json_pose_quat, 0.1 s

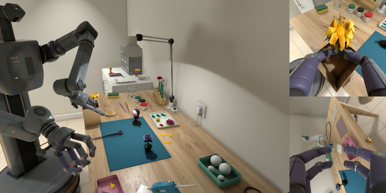R 855 -283 131, 86 2 -50, -50 -1 -86, 29, tips 22 -24 156, 22 24 156, -22 25 157, -22 -25 156. L 492 143 104, 1 68 -73, 100 -1 0, 0, tips 23 11 174, 22 -9 174, -22 -106 165, -22 107 164. Camera 1266 -674 599, -41 84 -36, 90 44 1
{"right": {"position": [0.855, -0.283, 0.131], "rotation": [0.355, -0.621, 0.606, -0.350], "gripper": 0.029, "thumb": [0.022, -0.024, 0.156], "index": [0.022, 0.024, 0.156], "middle": [-0.022, 0.025, 0.157], "ring": [-0.022, -0.025, 0.156]}, "left": {"position": [0.492, 0.143, 0.104], "rotation": [0.259, -0.662, -0.654, -0.260], "gripper": 0.000, "thumb": [0.023, 0.011, 0.174], "index": [0.022, -0.009, 0.174], "middle": [-0.022, -0.106, 0.165], "ring": [-0.022, 0.107, 0.164]}}

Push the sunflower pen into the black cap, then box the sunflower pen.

{"right": {"middle": [-0.022, 0.026, 0.157]}, "left": {"position": [0.492, 0.143, 0.105], "rotation": [0.258, -0.662, -0.654, -0.260], "thumb": [0.022, -0.018, 0.157], "index": [0.022, 0.032, 0.146], "middle": [-0.022, -0.105, 0.165]}}
